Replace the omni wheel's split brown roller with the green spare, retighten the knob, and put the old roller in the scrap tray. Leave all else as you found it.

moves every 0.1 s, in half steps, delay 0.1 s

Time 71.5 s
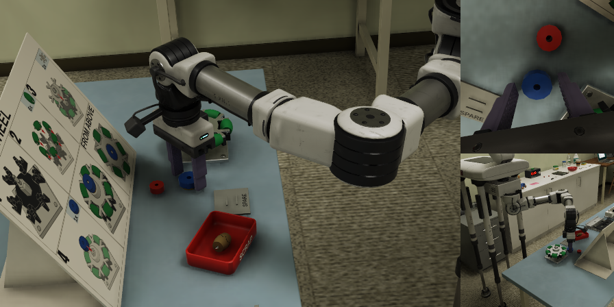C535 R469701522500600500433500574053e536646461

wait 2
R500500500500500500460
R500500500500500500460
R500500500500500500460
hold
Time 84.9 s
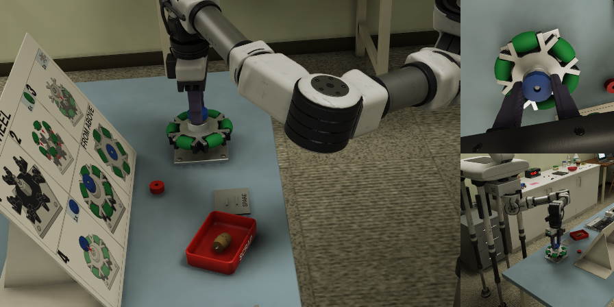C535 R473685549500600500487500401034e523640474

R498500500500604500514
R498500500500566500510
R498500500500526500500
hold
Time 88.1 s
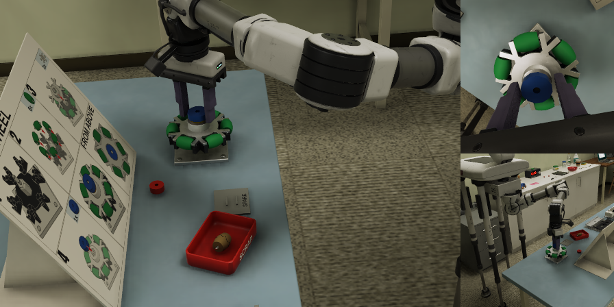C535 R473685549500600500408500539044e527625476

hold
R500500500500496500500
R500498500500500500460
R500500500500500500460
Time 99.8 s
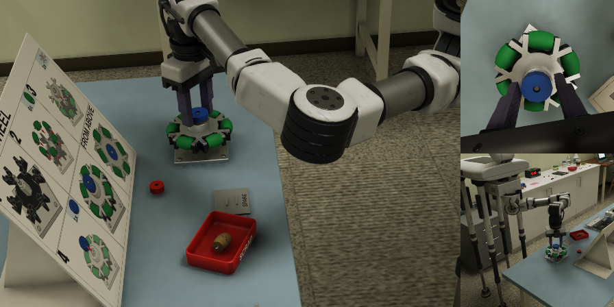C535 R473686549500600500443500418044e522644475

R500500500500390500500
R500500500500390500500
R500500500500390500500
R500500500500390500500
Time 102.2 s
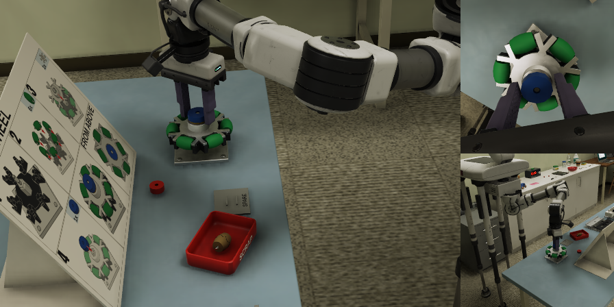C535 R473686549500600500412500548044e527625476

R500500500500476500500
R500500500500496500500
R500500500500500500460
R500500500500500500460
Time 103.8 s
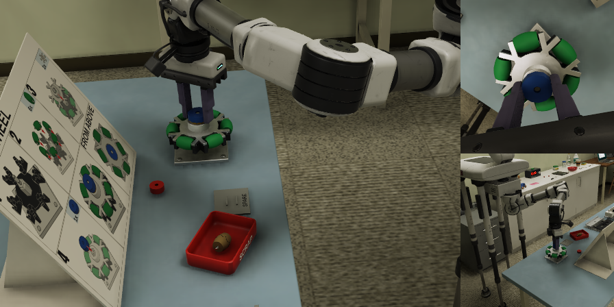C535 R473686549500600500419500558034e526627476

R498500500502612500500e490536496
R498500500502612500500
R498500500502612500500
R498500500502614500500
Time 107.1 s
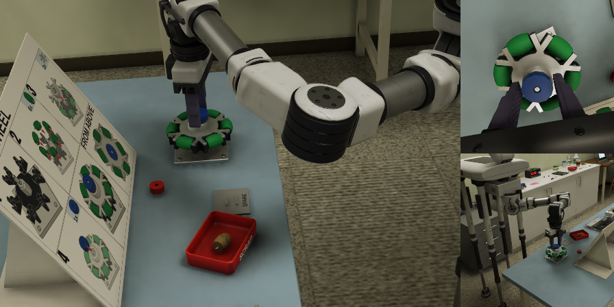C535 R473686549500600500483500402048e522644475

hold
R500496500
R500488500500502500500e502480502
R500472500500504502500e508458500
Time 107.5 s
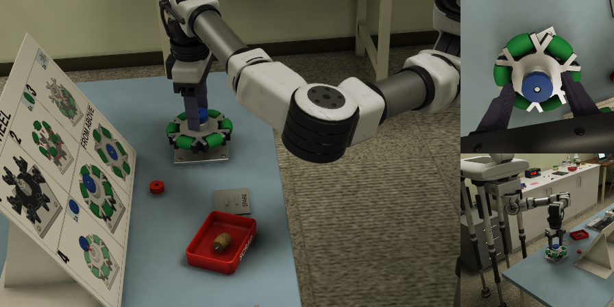C535 R473686549500600500483500402060e522644475

R506452498500502508500e516448496
R516438496502500516520e528454484
R528432496504498528500
R538428494506498538500
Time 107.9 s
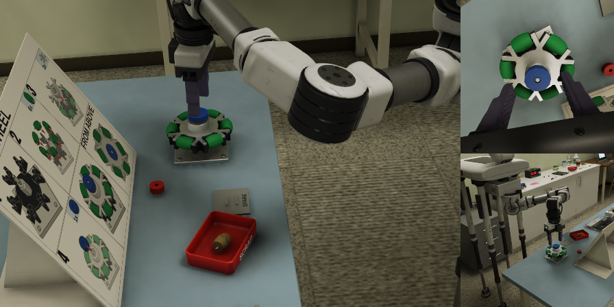C535 R475677549494600501481499402060e526635473

R544430494506498544500
R540438494506498542500
R530456496506498530500
R518474498504498518500
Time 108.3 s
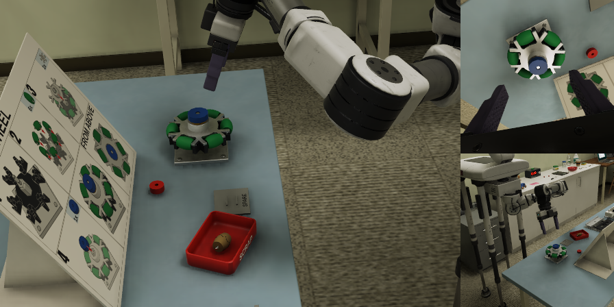C535 R483662548465593504483498401080e538629464

R508490498
R502498500
hold
hold
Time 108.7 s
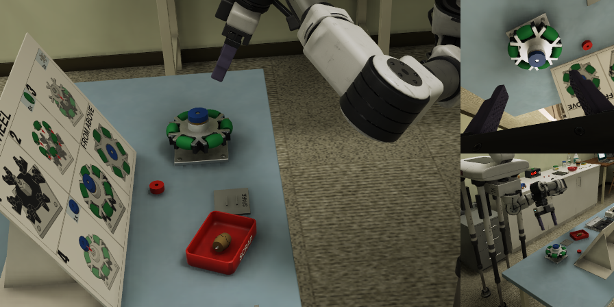C535 R486659548457590506484499401080e541628462

hold
hold
hold
hold
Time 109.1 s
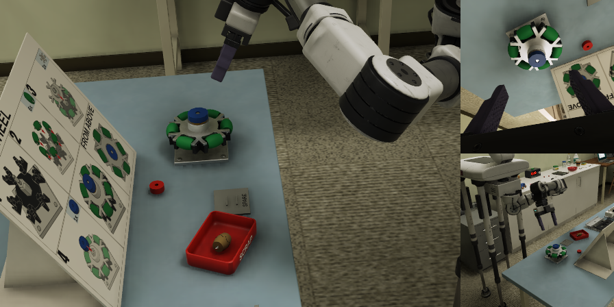C535 R486659548457590506484499401080e541628462

hold
hold
hold
hold
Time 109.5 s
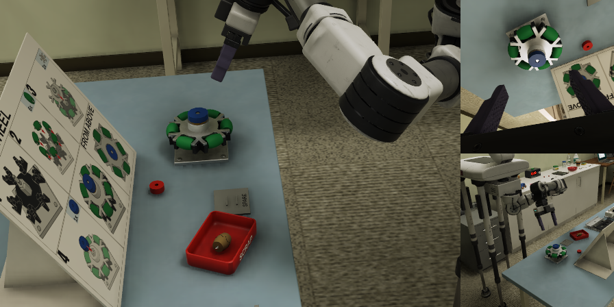C535 R486659548457590506484499401080e541628462

done
